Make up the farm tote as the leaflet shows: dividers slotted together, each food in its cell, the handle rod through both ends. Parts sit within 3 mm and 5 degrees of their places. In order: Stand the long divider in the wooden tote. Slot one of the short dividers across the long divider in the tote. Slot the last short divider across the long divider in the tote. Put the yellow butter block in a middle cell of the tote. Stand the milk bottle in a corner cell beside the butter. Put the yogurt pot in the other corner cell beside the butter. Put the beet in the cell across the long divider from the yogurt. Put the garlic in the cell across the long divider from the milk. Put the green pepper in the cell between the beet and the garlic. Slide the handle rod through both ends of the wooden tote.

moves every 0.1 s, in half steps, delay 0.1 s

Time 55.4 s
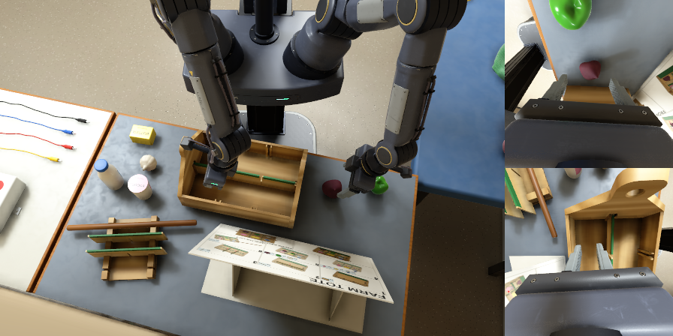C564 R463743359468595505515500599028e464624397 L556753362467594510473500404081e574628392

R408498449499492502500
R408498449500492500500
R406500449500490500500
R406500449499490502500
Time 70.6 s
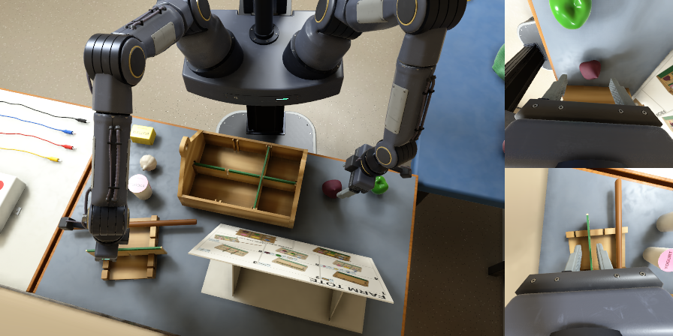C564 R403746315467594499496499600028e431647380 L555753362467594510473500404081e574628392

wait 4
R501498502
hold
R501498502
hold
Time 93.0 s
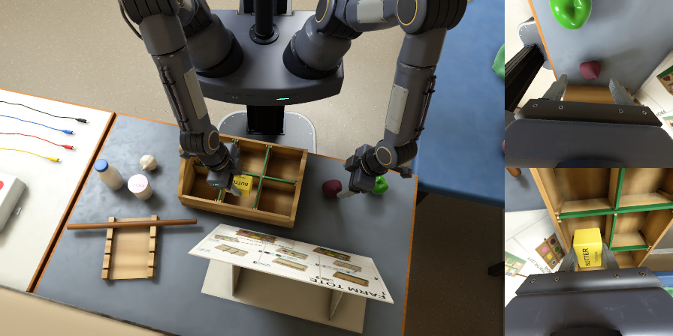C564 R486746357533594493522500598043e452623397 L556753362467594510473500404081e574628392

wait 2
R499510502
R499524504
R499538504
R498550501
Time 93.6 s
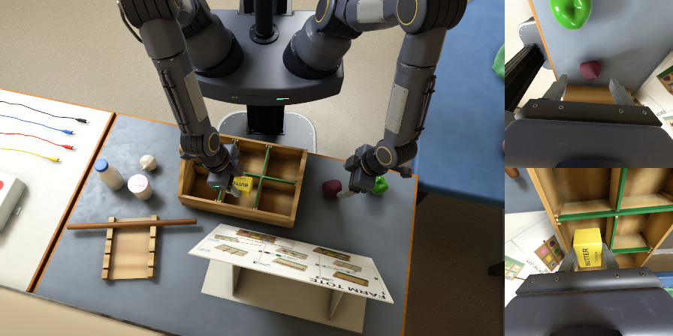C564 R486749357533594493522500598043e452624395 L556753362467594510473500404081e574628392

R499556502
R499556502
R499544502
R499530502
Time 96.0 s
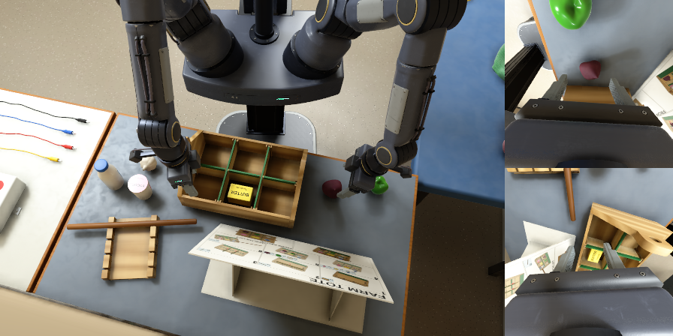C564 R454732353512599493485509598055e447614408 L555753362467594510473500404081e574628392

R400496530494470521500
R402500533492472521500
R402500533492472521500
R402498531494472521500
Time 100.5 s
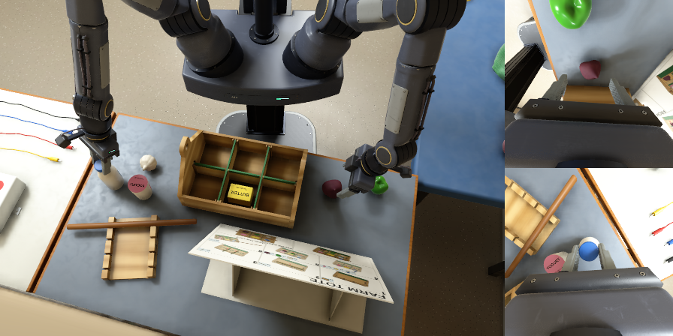C564 R390745370477594475426500568035e423618411 L555753362467594510473500404081e574628392

hold
R502490501
R502478501
R509454496499496502500
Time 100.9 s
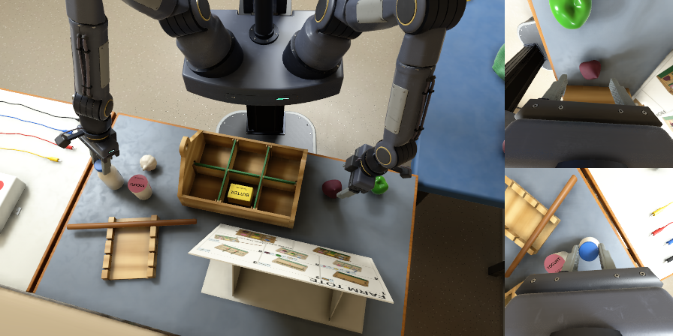C564 R390744370477594475426500568035e423618411 L555753362467594510473500404081e574628392

R519434493499490502500
R530418488500484500500
R538410484500480500500
R543408481498478499500e498474582
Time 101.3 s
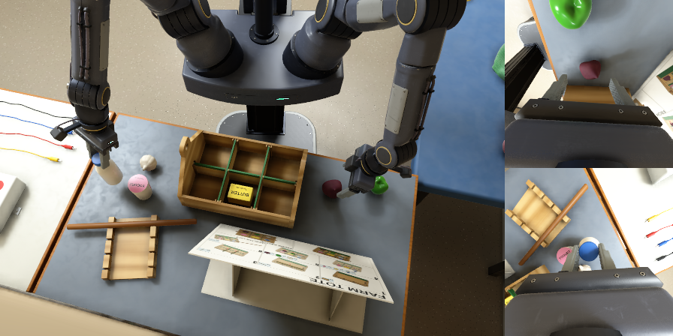C564 R395729367479594473421500561035e426611422 L555753362467594510473500404081e574628392

R546410478498478499500e493482577
R556426478498478499500
R571446476500478500500
R586470476500478500500
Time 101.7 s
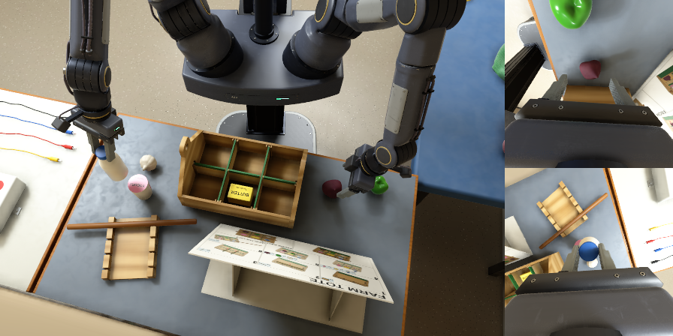C564 R406712363484594470412500547035e426607438 L555753362467594510473500404081e574628392

R596486475498478499500
R600496476498478499500
R600498476500478500500
R602498477500476500500
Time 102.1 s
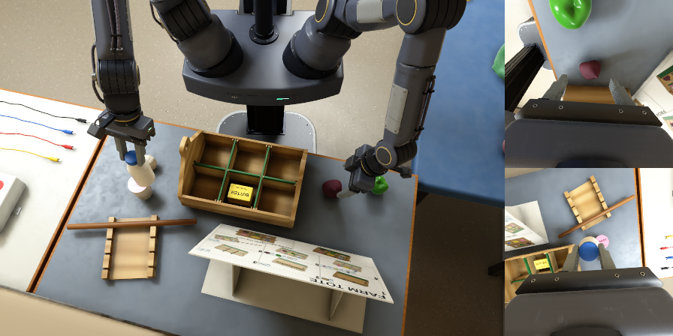C564 R429710356490594467405500530035e430606436 L555753362467594510473500404081e574628392

R604498477500476500500
R604498477500478500500
R602498477500478500500
R600496478498478499500
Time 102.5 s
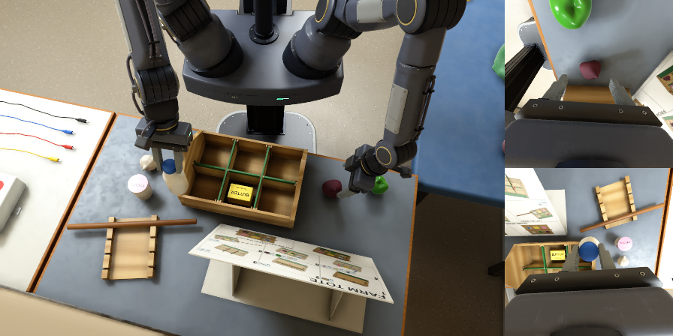C564 R449710351494594467401499515035e435606431 L555753362467594510473500404081e574628392

R602498479499478498500
R602502483501478498500
R600508491500478500500
R599514503498478499500
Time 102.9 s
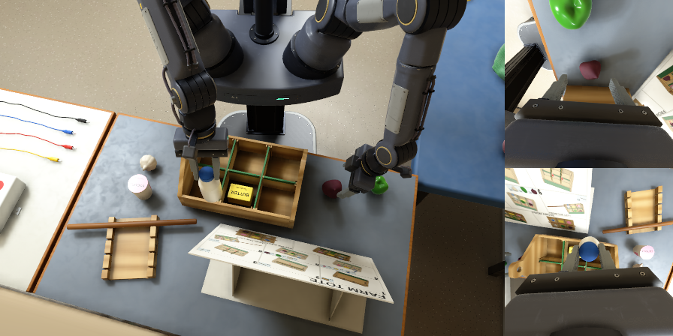C564 R471711346501594466400500499035e443607423 L555753362467594510473500404081e574628392

R600518514498478499500
R599522517500478500500
R597524517500478500500
R591524517500480500500
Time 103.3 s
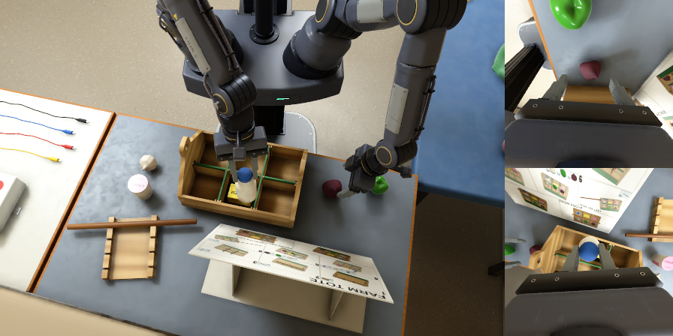C564 R493716348506594467402500482035e454609417 L556753362467594509473500404081e574628392

R581522516500482500500
R557520512501488498500
R533518507499492498500
R513512506
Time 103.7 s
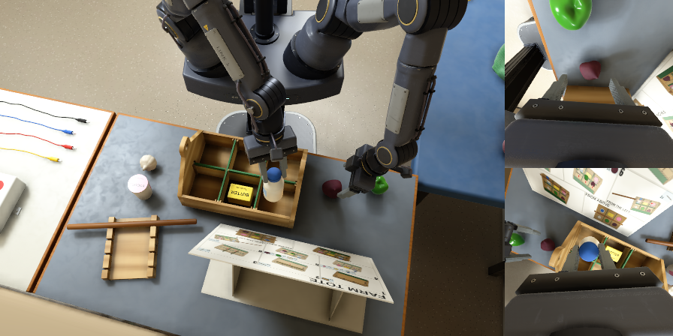C564 R509721351510594468404500471035e464612413 L556753362467594510473500404081e574628392

R501506504
hold
R498500501
R498498501
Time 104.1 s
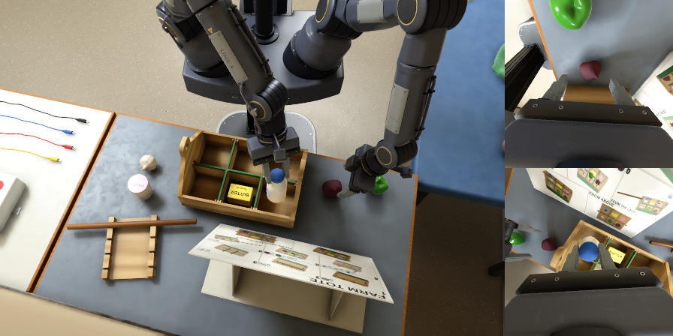C564 R510723351511594467405500470035e466613412 L556753362467594510473500404081e574628392

hold
hold
hold
R497496503
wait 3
R497508503
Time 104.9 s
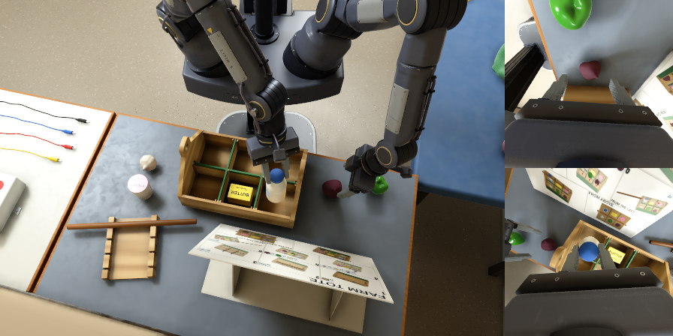C564 R510723351511594467405500470035e466613412 L556753362467594510473500404081e574628392

R499522504
R499538502
R499550502499500502500
R497556503
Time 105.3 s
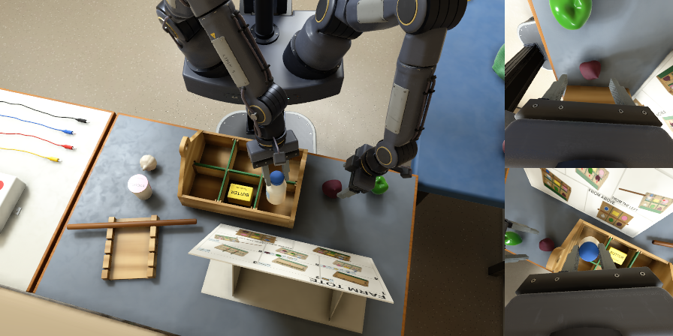C564 R510728351511594467405500470035e468615410 L556753362467594510473500404081e574628392

R499552504
R497544503
R499530504
R497516503
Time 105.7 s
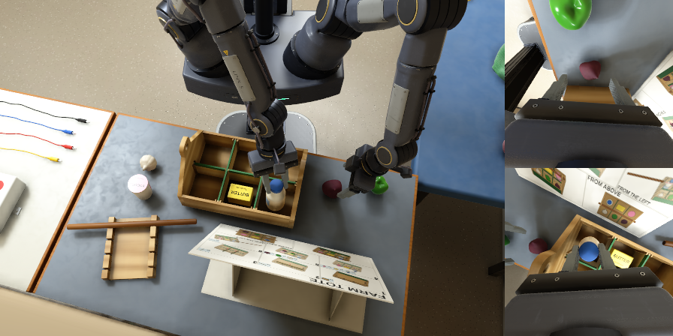C564 R510740351510594467405500470035e476620406 L556753362467594510473500404081e574628392

R498508501500500500512
hold
R499502504
hold
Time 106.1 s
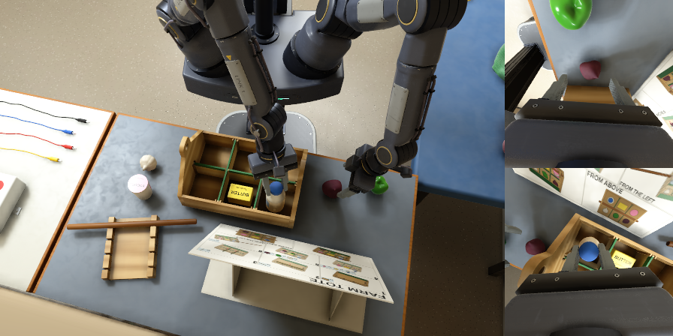C564 R510743351510594467405500470035e478622405 L556753362467594510473500404081e574628392

hold
hold
hold
hold
R498486501
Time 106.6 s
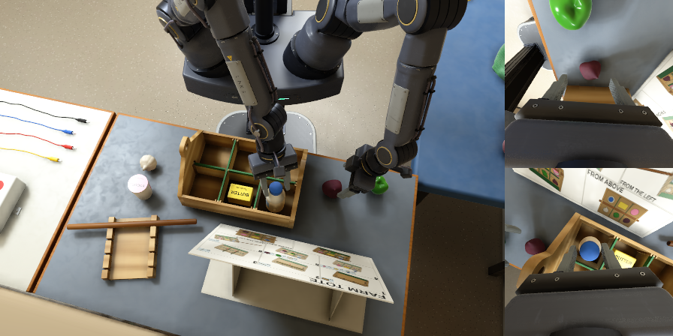C564 R510743351510594467405499470047e478622405 L556753362467594510473500404081e574628392

R495470503
R486452504500504500500
R476444506500508500535
R448454508500516500500
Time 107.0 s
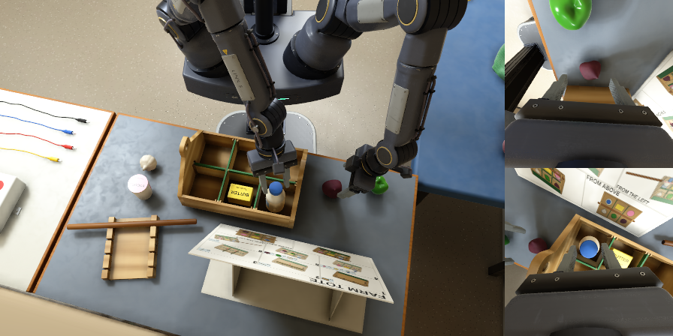C564 R509738351509594467404499471047e474619407 L556753362467594510473500404081e574628392

R420474511500524500500
R401490514500530500500
R394496516500534500500
R392498515500534500500
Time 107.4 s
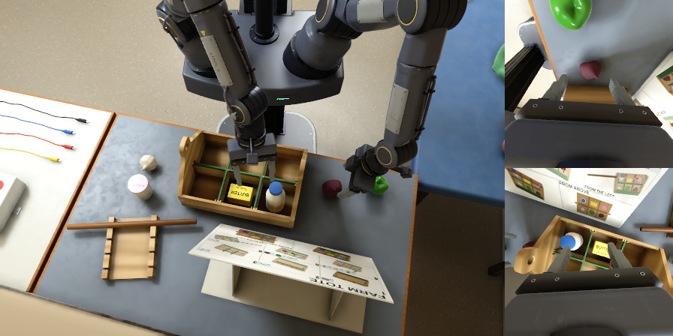C564 R493731353504594466401500487078e467613413 L556753362467594510473500404081e574628392

R392500515500534500500
R391502517500534500500
R394506516500534500500
R392514515499534502500
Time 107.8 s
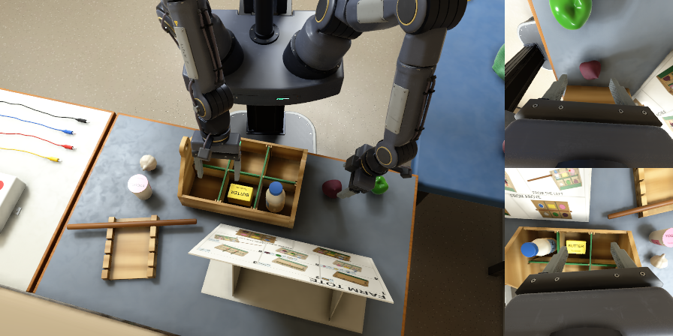C564 R470731357496594466401500513082e460610417 L556753362467594510473500404081e574628392

R394520516499534502500
R400524518500532500500
R395528518500534500500
R396528516500534500500
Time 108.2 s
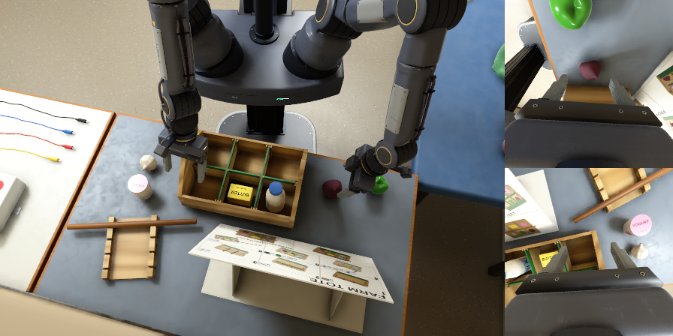C564 R447735360488594468407500537082e457611415 L556753362467594510473500404081e574628392

R398528517500532500500
R402528516499532502500
R413528515499530502500
R437524511500522500500
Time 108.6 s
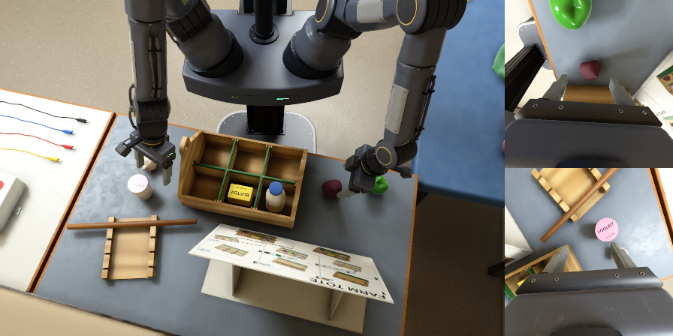C564 R425742363480594472419500559082e450615407 L555753362467594509473500404081e574628392

R463522506500512500500
R484516506
R495508503
R499502502
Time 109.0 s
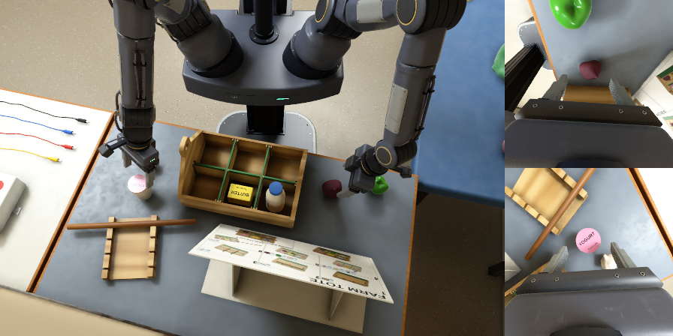C564 R415747365477594475426500568082e446619402 L555753362467594510473500404081e574628392

hold
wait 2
R501500502
hold
hold
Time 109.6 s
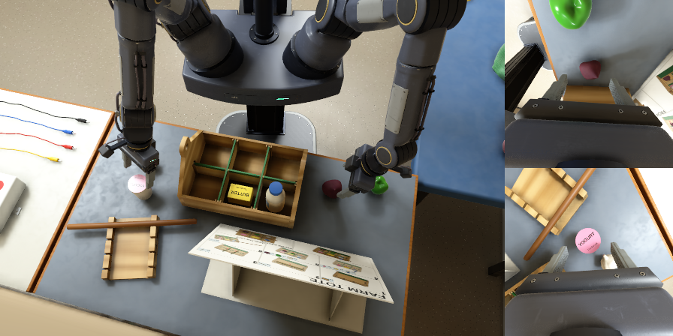C564 R416747365477594475426500568082e447619401 L555753362467594510473500404081e574628392

hold
R498508499
R495518495
R493532490
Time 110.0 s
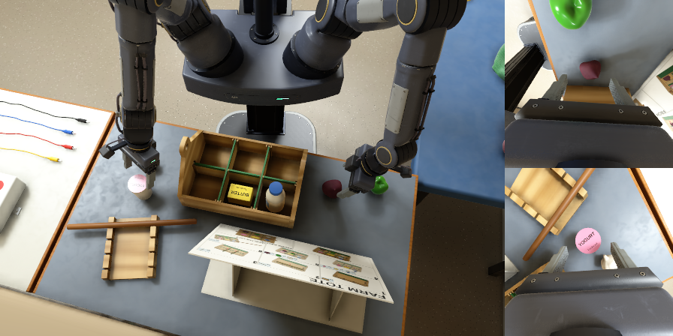C564 R415749364477594475426500568082e447620400 L555753362467594509473500404081e574628392

R491542489500500500497
R490540491
R492530492
R495518496498500499497
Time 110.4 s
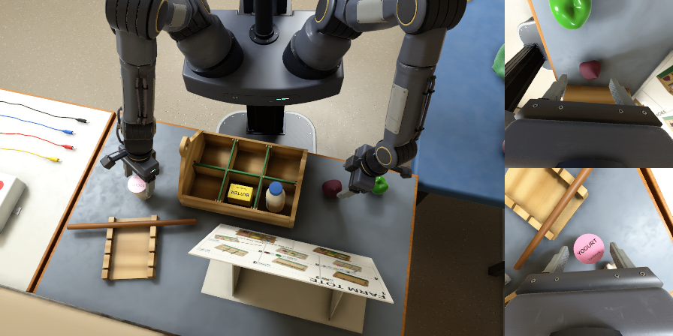C564 R413758361477594475426500568079e446628391 L555753362467594510473500404081e574628392

R496510499
R498504501500500500497
hold
R501498502500500500497
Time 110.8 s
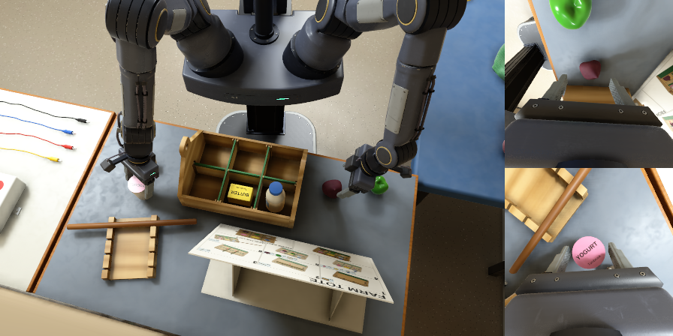C564 R413759361477594475426500568073e446630390 L555753362467594510473500404081e574628392

hold
R499498502500500500497
hold
R499498502500500500497
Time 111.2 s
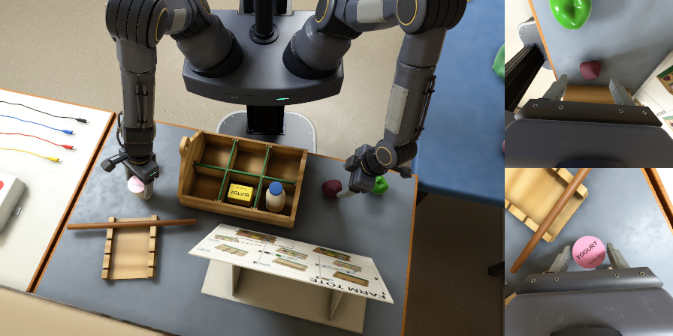C564 R413759361477594475426500568067e446630390 L555753362467594510473500404081e574628392

hold
R499500502500500500497
hold
R500498500498500499497
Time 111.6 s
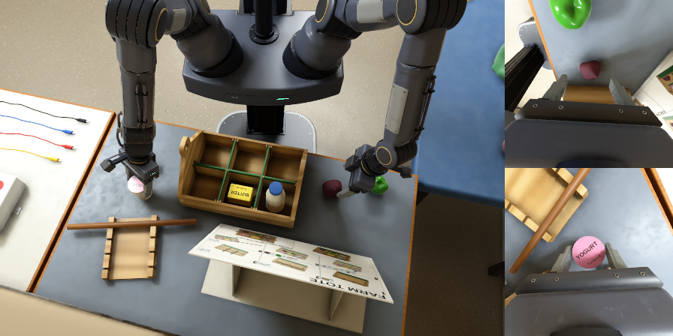C564 R413759361477594475426500568061e445630390 L555753362467594510473500404081e574628392

hold
R499498502500500500497
hold
R499500502500500500497
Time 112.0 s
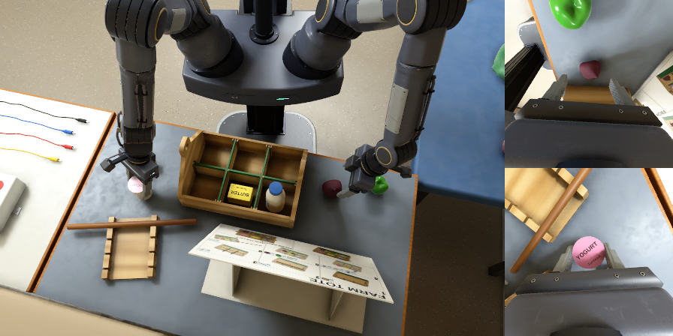C564 R413759361477594475426500568056e445629390 L555753362467594510473500404081e574628392

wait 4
R499490502
R502476501
R506454493
R510434486
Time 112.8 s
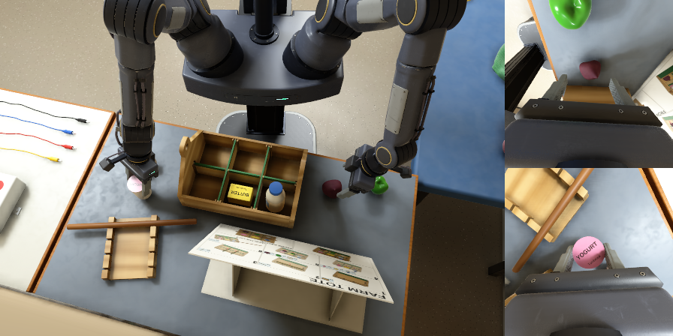C564 R413757361477594475426500568054e445628392 L555753362467594510473500404081e574628392

R515416475
R519410468e487450567
R529412462e492460560
R539426459e505474541
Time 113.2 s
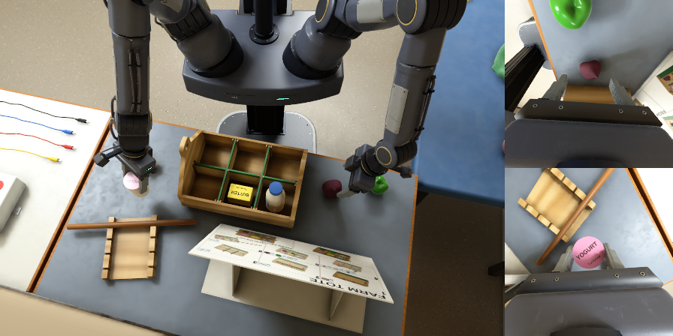C564 R416741356477594475426500568054e443616405 L555753362467594510473500404081e574628392

R560452457e525490513
R578474453e542502491
R586490453e552512477
R590498459e555516476
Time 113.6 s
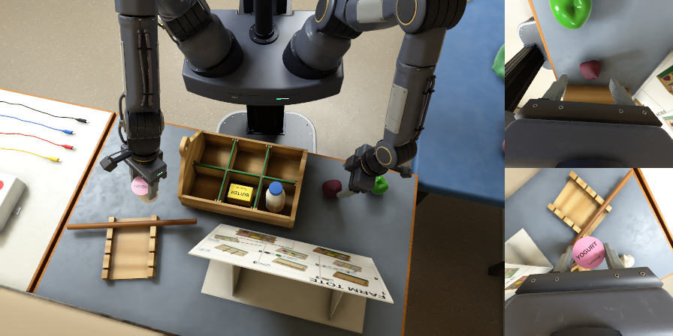C564 R431729345477594475426500568054e451614408 L555753362467594510473500404081e574628392

R586502481
R577506507
R564510545
R552514573
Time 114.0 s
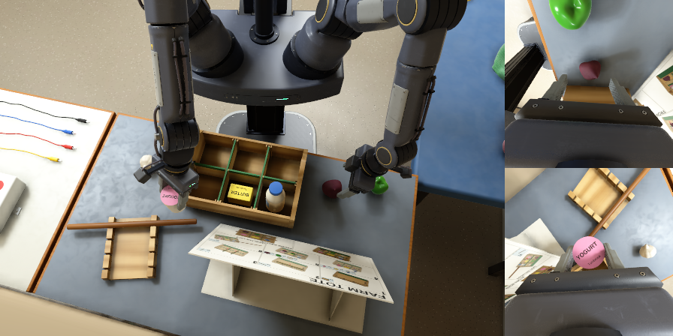C564 R447730341477594475426500568054e460615407 L555753362467594510473500404081e574628392

R545516583
R540518578
R529518558
R516518533
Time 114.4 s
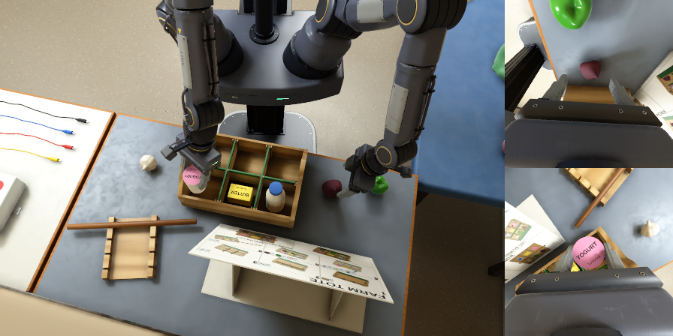C564 R458734357477594475426500568054e470613415 L556753362467594510473500404081e574628392

R505514518
R500508506
R499504502
R499500502
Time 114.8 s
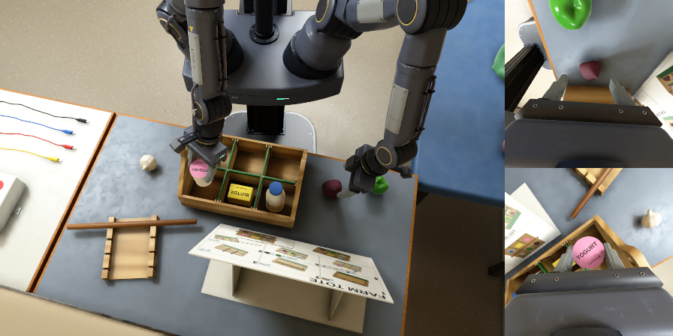C564 R460737362477594475426500568054e474614415 L556753362467594510473500404081e574628392

hold
hold
R499510502
R499522502
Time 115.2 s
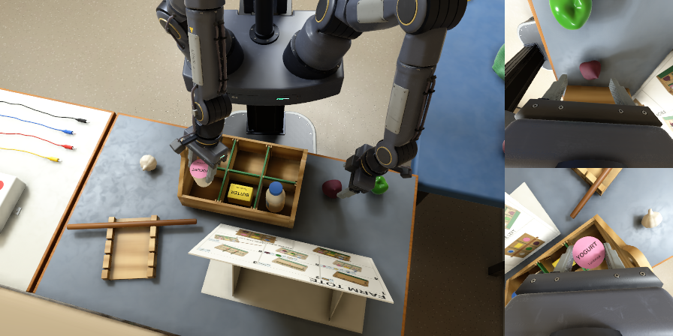C564 R460738362477594475426500568054e475615415 L556753362467594510473500404081e574628392

R499538502
R501550502
R501556502
R499556504
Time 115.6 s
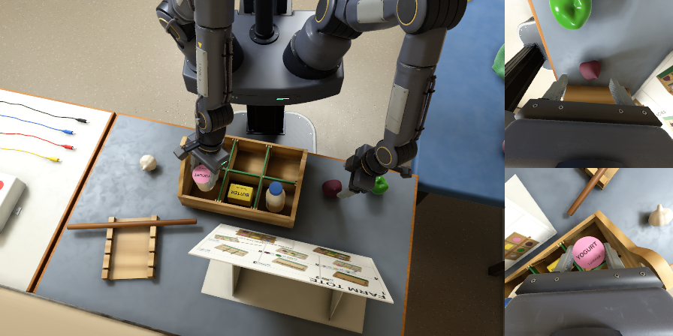C564 R460747362477594475426500568054e480619409 L556753362467594510473500404081e574628392

R499546504
R499532502
R499520502
R498510501500500500508
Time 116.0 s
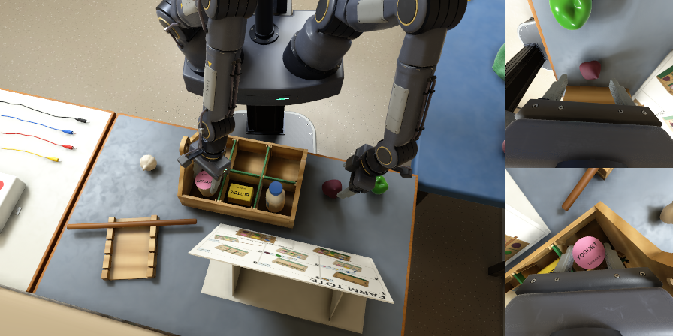C564 R460756362477594475426500568054e486628403 L556753362467594510473500404081e574628392

R498504501
hold
hold
hold
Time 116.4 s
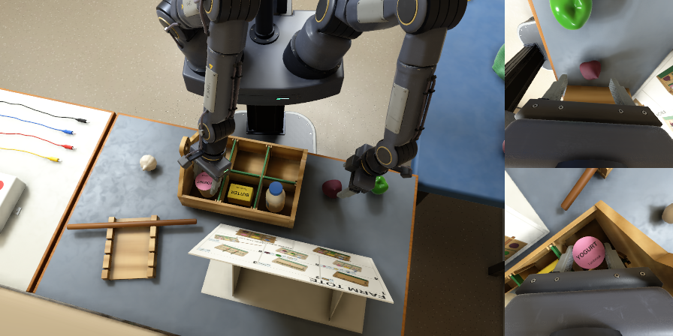C564 R460757362477594475426500568062e487629402 L556753362467594510473500404081e574628392

hold
R499498504
hold
hold
hold
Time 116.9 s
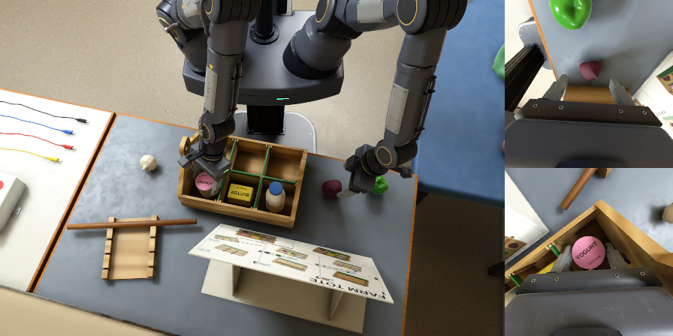C564 R460758362477594475426500568062e487629401 L556753362467594510473500404081e574628392

R498482501 L495510503
R499464502 L489524503
R499436502 L480540505
R499412502 L474554505498498499497
